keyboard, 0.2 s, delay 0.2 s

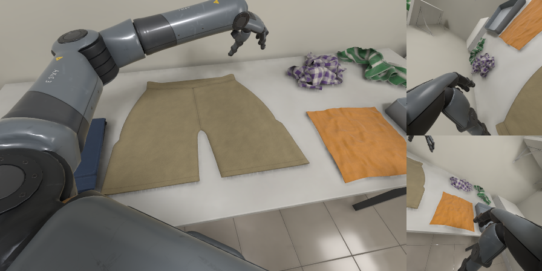R 530 260 64, 0 100 0, 37 0 93, 96, tips 17 -13 122, 29 106 123, 6 107 125, -18 107 121. L 155 329 618, 0 95 32, -94 11 -32, 96, tips 17 13 122, 29 -106 123, 6 -107 125, -18 -107 121. Base. Head 22 54. Camera 1310, 0 81 58, 100 0 0

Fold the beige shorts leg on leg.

L> a6 f5 s5 k2 j1
